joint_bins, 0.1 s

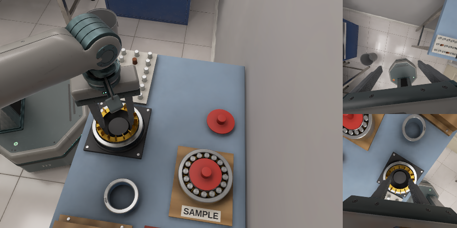R joints 110 82 -119 111 -91 81 -63, 469 -532 58, 0 0 -100, -100 -3 0, 61. L joints 109 16 -89 103 -71 91 -92, 519 -14 253, 0 0 -100, 0 -100 0, 128. Torso joints 692. Camera 511 -854 620, 15 48 -87, 97 -23 4

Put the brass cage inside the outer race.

125 128 127 128 126 125 129 125 128 128 128 128 128 128 128 255 128
